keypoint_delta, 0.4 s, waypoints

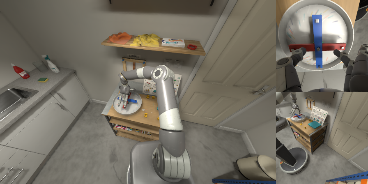R -123 783 623, -1 100 -7, -29 -7 -95, 91, tips 0 -65 176, 30 121 160, 0 49 178, -30 125 157. Base. Camera 1759, 0 74 67, 100 0 0

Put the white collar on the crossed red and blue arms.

R539501484493497467508502531t500515500i500503497m500480482r500500500
